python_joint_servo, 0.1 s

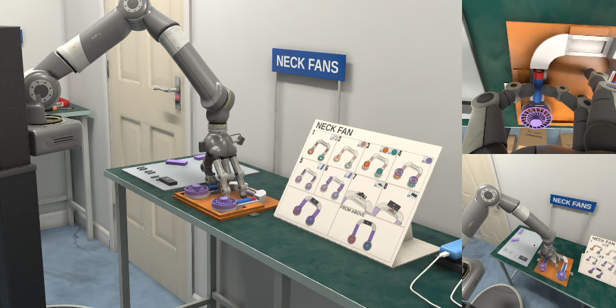R joints 28 48 -37 101 26 53 6, 368 -467 829, 0 0 -100, -26 -97 0, 10, tips 0 -19 158, 30 94 176, 0 14 160, -30 95 176. Torso joints 740. Camera -985 -1645 1378, 75 62 -24, 64 -77 1
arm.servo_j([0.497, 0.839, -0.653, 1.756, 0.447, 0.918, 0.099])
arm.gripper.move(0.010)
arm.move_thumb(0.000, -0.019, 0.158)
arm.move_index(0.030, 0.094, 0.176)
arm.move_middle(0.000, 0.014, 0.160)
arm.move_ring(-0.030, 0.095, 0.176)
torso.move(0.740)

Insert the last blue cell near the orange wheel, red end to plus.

arm.servo_j([0.499, 0.842, -0.650, 1.755, 0.449, 0.917, 0.098])
arm.gripper.move(0.000)
arm.move_thumb(0.000, -0.013, 0.155)
arm.move_middle(0.000, 0.006, 0.156)
